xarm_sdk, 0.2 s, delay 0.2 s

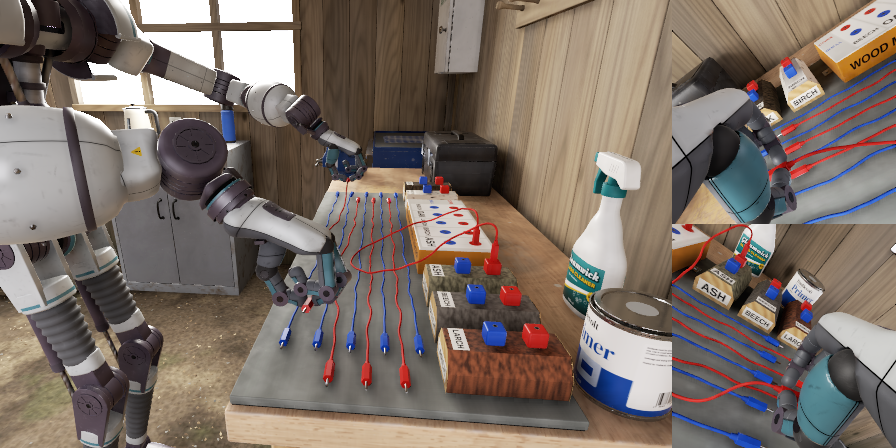R 659 -396 80, 14 -5 -99, 98 -11 15, 0, tips 24 46 133, 27 72 135, 9 54 88. L 670 356 82, 12 2 -99, -99 -6 -12, 0, tips 24 -44 133, 27 -70 135, 9 -54 88. Base. Camera 741 -882 377, -9 94 -33, 100 9 0
right.set_servo_cartesian([659.2, -396.3, 80.1, 171.5, 2.2, 83.4])
right.set_gripper_position(0)
right.move_thumb(24.3, 46.1, 132.6)
right.move_index(27.0, 71.6, 135.1)
right.move_middle(8.5, 54.3, 87.8)
left.set_servo_cartesian([669.7, 356.3, 81.9, -173.2, 0.7, -86.6])
left.set_gripper_position(0)
left.move_thumb(23.7, -44.0, 133.1)
left.move_index(27.1, -70.2, 135.4)
left.move_middle(8.7, -54.4, 88.4)
base.move(0.0, 0.0, 0.0)

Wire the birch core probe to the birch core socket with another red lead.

right.set_servo_cartesian([692.2, -325.4, 114.8, 165.2, -10.7, 73.2])
right.move_thumb(24.6, 53.2, 129.8)
right.move_index(28.0, 63.4, 131.2)
right.move_middle(8.5, 54.2, 86.4)
left.set_servo_cartesian([707.4, 358.8, 119.9, -169.4, -12.5, -80.4])
left.move_thumb(24.5, -47.4, 131.3)
left.move_index(27.2, -66.5, 133.6)
left.move_middle(8.6, -54.5, 88.6)
base.move(0.2, 0.0, 0.0)
